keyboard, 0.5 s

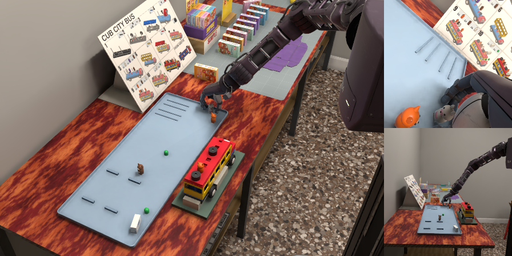R 70 961 1202, 0 100 0, -85 0 53, 31, tips 13 18 105, 20 61 105, 6 61 105, -9 34 55, -18 32 50. Base. Camera 987, 0 66 75, 100 0 0

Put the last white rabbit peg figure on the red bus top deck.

> x10 thumb 0 5 0 index 0 -7 0 middle 0 -5 0
